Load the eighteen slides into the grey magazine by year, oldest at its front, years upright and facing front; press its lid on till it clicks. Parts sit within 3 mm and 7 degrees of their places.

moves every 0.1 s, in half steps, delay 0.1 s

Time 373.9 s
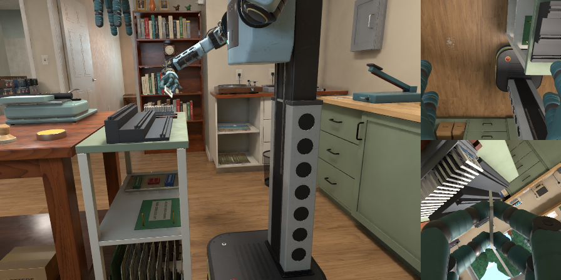C514 R448515584510549413585451482000t519494630i519507631m481507630r481494630e512454622 L446469419500600500490500599112t519566631i519434631m481434631r481566631e507433377

R422488465568436548500e434552475
R423488463577444544500e429536472
R424490461590454542500
R428492460596468540500
R435504463587482537500t500521487i500466474
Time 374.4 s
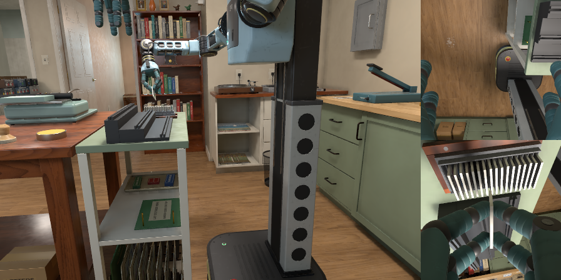C514 R430514577516591461599486508000t519494630i519507631m481507630r481494630e498465616 L446470419500600500490500599112t519566631i519434631m481434631r481566631e508433377

R445516470569494530500
R465530481543498519500
R482536488
R497530495
hold
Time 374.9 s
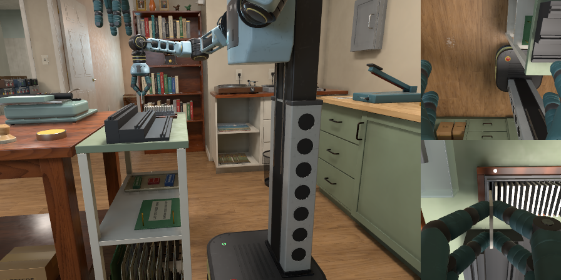C514 R420519573500600500599500511000t519494630i519507631m481507630r481494630e487469609 L446470419500600500490500599112t519566631i519434631m481434631r481566631e508433377

hold
hold
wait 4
R504498502
hold
hold
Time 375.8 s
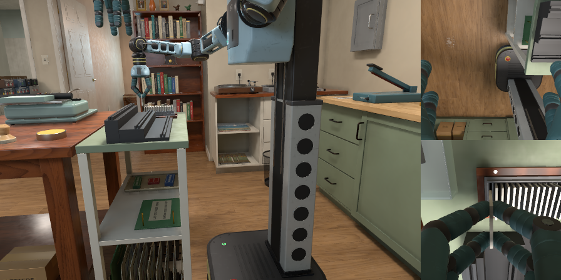C514 R420520573500600500599500511000t519494630i519507631m481507630r481494630e487470609 L446470419500600500490500599112t519566631i519434631m481434631r481566631e508433377

hold
R502522499502500499500
R500542500502502496500
R501548502
R503542500
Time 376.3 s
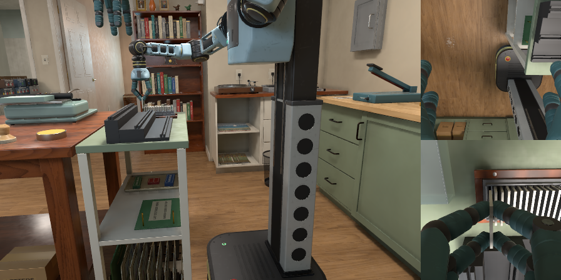C514 R420525573502600501599498510000t519494630i519507631m481507630r481494630e487471609 L446470419500600500490500599112t519566631i519434631m481434631r481566631e508433377

R503530500
R502518499
R503508500
R503504500
hold
